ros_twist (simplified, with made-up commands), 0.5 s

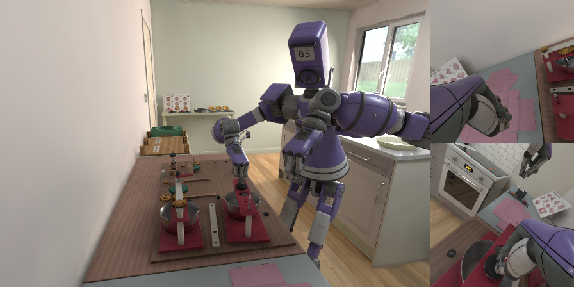R 469 -27 153, 2 6 -100, 45 89 6, 0, tips 14 39 124, 17 56 125, 7 45 63, -10 43 56. L 531 221 274, 0 0 -100, -100 0 0, 0, tips 14 -40 124, 24 -47 124, 6 -49 125, -10 -41 61. Base. Camera 1086 544 542, -62 -73 -28, -76 65 0

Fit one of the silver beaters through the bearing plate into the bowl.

right_twist: {linear: {x: -0.002, y: -0.001, z: -0.007}, angular: {x: 0.07, y: 0.08, z: -0.02}}
right_gripper: {position: 0.000}
right_thumb: {thumb_x: 0.000, thumb_y: 0.000, thumb_z: 0.000}
right_index: {index_x: 0.000, index_y: 0.000, index_z: 0.000}
right_middle: {middle_x: 0.000, middle_y: 0.000, middle_z: 0.000}
right_ring: {ring_x: 0.000, ring_y: 0.000, ring_z: 0.000}
left_twist: {linear: {x: 0.000, y: 0.000, z: 0.000}, angular: {x: 0.00, y: 0.00, z: 0.00}}
left_gripper: {position: 0.000}
left_thumb: {thumb_x: 0.000, thumb_y: 0.000, thumb_z: 0.000}
left_index: {index_x: 0.000, index_y: 0.000, index_z: 0.000}
left_middle: {middle_x: 0.000, middle_y: 0.000, middle_z: 0.000}
left_ring: {ring_x: 0.000, ring_y: 0.000, ring_z: 0.000}
cmd_vel: {linear: {x: 0.000, y: 0.000}, angular: {z: 0.000}}
